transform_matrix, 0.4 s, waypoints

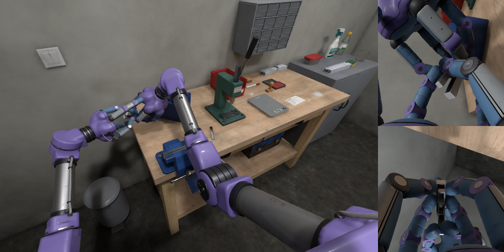R 791 1 159, 35 57 -75, -87 49 -3, 19, tips 0 -21 177, 18 3 177, 2 18 177, -18 -3 177. L 762 28 200, 54 -84 -8, -69 -39 -61, 0, tips 0 9 179, 116 0 177, 0 -9 179, -116 0 177. Camera 101 -25 658, 72 -23 -65, -30 -95 0
right matrix: -0.345 -0.872 0.347 0.791 -0.661 0.488 0.570 0.001 -0.666 -0.032 -0.745 0.159; gripper: 0.019; thumb: 0.000 -0.021 0.177; index: 0.018 0.003 0.177; middle: 0.002 0.018 0.177; ring: -0.018 -0.003 0.177
left matrix: -0.477 -0.694 0.539 0.762 -0.382 -0.388 -0.839 0.028 0.791 -0.606 -0.080 0.200; gripper: 0.000; thumb: 0.000 0.009 0.179; index: 0.116 0.000 0.177; middle: 0.000 -0.009 0.179; ring: -0.116 0.000 0.177

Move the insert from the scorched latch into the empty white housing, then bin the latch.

right gripper: 0.004; thumb: 0.001 -0.013 0.173; index: 0.009 -0.008 0.172; middle: -0.008 0.009 0.172; ring: -0.009 0.007 0.172
left matrix: -0.510 -0.689 0.514 0.763 -0.353 -0.377 -0.856 0.031 0.784 -0.619 -0.051 0.197; thumb: 0.000 0.001 0.175; index: 0.114 0.000 0.178; middle: -0.001 0.004 0.171; ring: -0.115 0.000 0.177
